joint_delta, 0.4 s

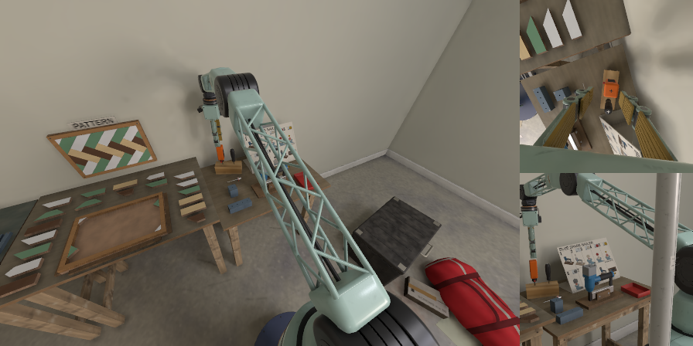R joints -7 65 38 0 77 -65, 1092 137 278, -2 0 -100, 95 -31 -2, 68. Torso joints 150. Base. Head -18 41. Camera 61 184 867, 72 -23 -66, -30 -95 0

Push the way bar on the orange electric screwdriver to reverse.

R500514472500504481500 B500500500 E500500
